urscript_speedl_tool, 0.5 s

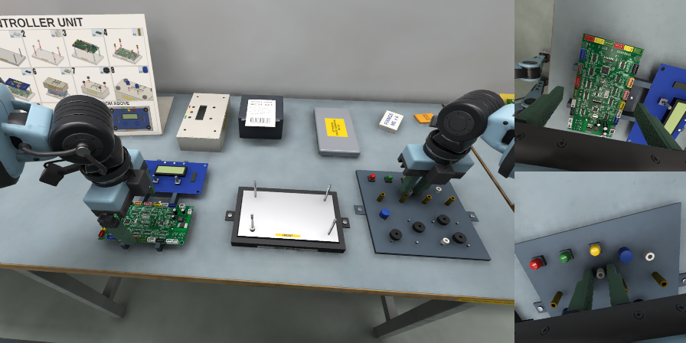R 352 469 340, 0 100 0, 100 0 -8, 21. L -232 431 259, 0 100 -1, 6 1 100, 104. Base. Head 4 50. Camera 1292, 0 77 64, 100 0 0

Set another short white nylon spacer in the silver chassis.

speedl(in_tool([0.000, -0.001, -0.017, 0.00, 0.00, 0.00]), a=5) # right
rq_move(255) # right
speedl(in_tool([0.000, 0.000, 0.000, 0.00, 0.00, 0.00]), a=5) # left
rq_move(14) # left
set_base([0.000, 0.000, 0.000])
set_head([0.00, 0.00])
